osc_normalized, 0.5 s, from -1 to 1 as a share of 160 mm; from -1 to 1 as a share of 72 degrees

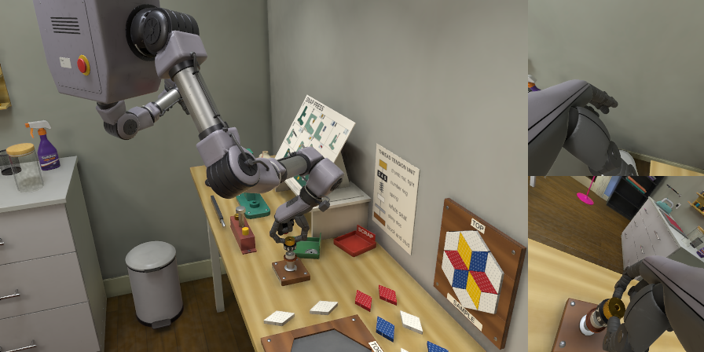R 226 -399 104, -1 0 -100, -57 82 0, 12, tips 15 27 108, 22 63 110, 5 45 62, -12 43 56, -28 40 51. L 545 418 300, 38 6 -92, 2 -100 -5, 96, tips 15 12 123, 26 -105 124, 5 -106 125, -16 -106 122, -40 -102 103. Camera -637 -1060 779, 70 60 -40, 64 -77 -4

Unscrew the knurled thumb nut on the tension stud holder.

[0.009, -0.005, 0.000, 0.000, -0.001, -0.374, 0.62, -0.006, -0.053, 0.008, 0.001, 0.049, 0.008, 0.000, 0.000, 0.000, 0.000, -0.011, 0.000, 0.000, 0.000, 0.000, 0.000, 0.000, 0.000, 0.000, 0.000, 0.000, -1.00, 0.000, 0.000, 0.000, 0.000, 0.000, 0.000, 0.000, 0.000, 0.000, 0.000, 0.000, 0.000, 0.000, 0.000, 0.000]
